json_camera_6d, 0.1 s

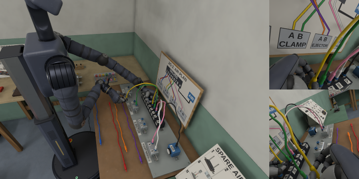R -53 66 1044, 83 25 50, 26 62 -74, 0, tips 20 35 106, 19 55 108, 7 44 63, -10 43 56, -22 42 51. L 140 104 1071, 11 94 -31, -99 11 -2, 0, tips 19 -35 105, 19 -55 108, 7 -45 62, -10 -43 56, -22 -42 51. Base. Camera 843, 4 -78 -63
{"right": {"position": [-0.053, 0.066, 1.044], "rotation": [0.497, -0.744, -0.446, 0.258, 0.617, -0.744], "gripper": 0.000, "thumb": [0.020, 0.035, 0.106], "index": [0.019, 0.055, 0.108], "middle": [0.007, 0.044, 0.063], "ring": [-0.010, 0.043, 0.056], "little": [-0.022, 0.042, 0.051]}, "left": {"position": [0.140, 0.104, 1.071], "rotation": [-0.017, -0.312, -0.950, -0.994, 0.107, -0.017], "gripper": 0.000, "thumb": [0.019, -0.035, 0.105], "index": [0.019, -0.055, 0.108], "middle": [0.007, -0.045, 0.062], "ring": [-0.010, -0.043, 0.056], "little": [-0.022, -0.042, 0.051]}, "base": [0.000, 0.000, 0.000]}

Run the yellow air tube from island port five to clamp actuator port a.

{"right": {"position": [-0.052, 0.066, 1.044], "rotation": [0.499, -0.744, -0.444, 0.258, 0.617, -0.744], "gripper": 0.000, "thumb": [0.022, 0.054, 0.096], "index": [0.024, 0.036, 0.093], "middle": [0.007, 0.045, 0.063], "ring": [-0.011, 0.043, 0.057], "little": [-0.021, 0.042, 0.051]}, "left": {"position": [0.138, 0.113, 1.081], "rotation": [-0.008, -0.307, -0.952, -0.995, 0.097, -0.023], "gripper": 0.000, "thumb": [0.020, -0.054, 0.094], "index": [0.023, -0.036, 0.095], "middle": [0.007, -0.045, 0.062], "ring": [-0.010, -0.043, 0.055], "little": [-0.021, -0.042, 0.051]}, "base": [0.000, 0.000, 0.000]}
